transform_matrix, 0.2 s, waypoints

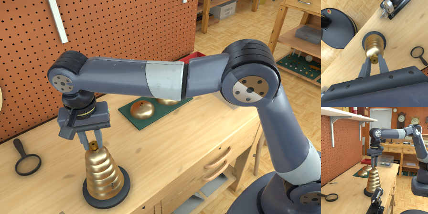R 463 375 220, 1 1 -100, 46 89 1, 24. Base. Camera 29 487 715, 58 -46 -67, -63 -77 -2
matrix: -0.889 0.457 0.007 0.463 0.457 0.889 0.008 0.375 -0.002 0.010 -1.000 0.220; gripper: 0.024
base: 0.000 0.000 0.000

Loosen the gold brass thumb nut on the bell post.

matrix: -1.000 -0.007 0.010 0.463 -0.007 1.000 0.006 0.374 -0.010 0.006 -1.000 0.220; gripper: 0.016
